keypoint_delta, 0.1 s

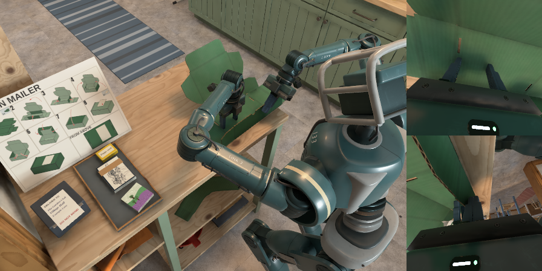R 223 853 825, -47 80 -38, 64 1 -77, 0. L 84 896 805, 0 100 1, 75 0 66, 57. Base. Camera 1761, -1 77 63, 100 2 0

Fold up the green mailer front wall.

R548505492494495499500495492 L500507499502499500501500500 B500500500
